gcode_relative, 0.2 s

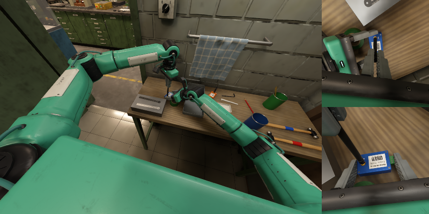R 662 108 820, 36 73 -58, 90 -44 0, 69. L 642 124 924, 1 0 -100, 68 73 1, 6. Base. Camera 129 22 1360, 60 17 -78, 28 -96 0

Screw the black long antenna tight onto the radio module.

T1 G91 G1 X0.0 Y0.0 Z0.0 A0.0 B0.0 C0.0 S59.3
T2 G91 G1 X0.1 Y0.0 Z0.0 A-0.1 B0.3 C-0.1 S20.3
